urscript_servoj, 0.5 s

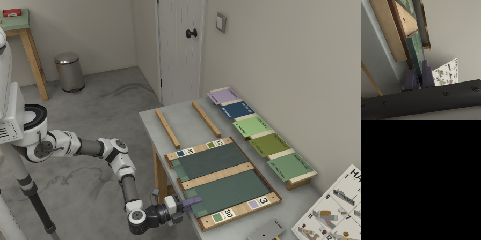R joints -30 52 110 118 42 -95 4, 721 -248 848, 100 2 -1, 1 0 100, 8. Torso joints 605. Base. Camera 415 -829 1732, 30 73 -62, 93 -37 1
servoj([-0.5266, 0.9044, 1.9129, 2.0667, 0.7267, -1.6519, 0.0624])
rq_move(237)
set_torso([0.605])
set_base([0.000, 0.000, 0.0000])

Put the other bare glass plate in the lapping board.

servoj([-0.5220, 0.8998, 1.9100, 2.0621, 0.7307, -1.6597, 0.0640])
rq_move(202)
